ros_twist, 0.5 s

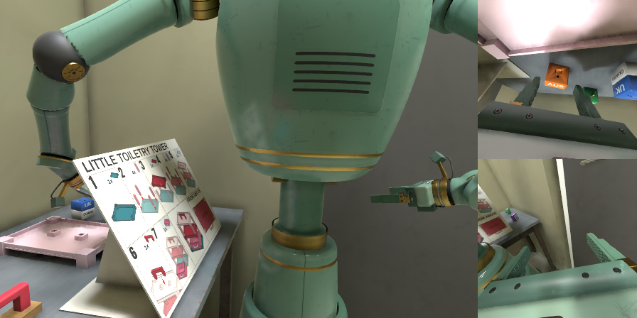R 146 -257 141, 71 65 -28, 68 -73 3, 110. L 167 522 63, 53 -38 -76, 58 81 0, 66. Base. Camera -631 124 346, 99 3 -16, 4 -100 4

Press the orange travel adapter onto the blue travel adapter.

right_twist: {linear: {x: 0.000, y: 0.000, z: 0.000}, angular: {x: 0.00, y: 0.00, z: 0.00}}
right_gripper: {position: 0.110}
left_twist: {linear: {x: 0.028, y: -0.024, z: -0.067}, angular: {x: 0.00, y: 0.00, z: -0.02}}
left_gripper: {position: 0.066}
cmd_vel: {linear: {x: 0.000, y: 0.000}, angular: {z: 0.000}}
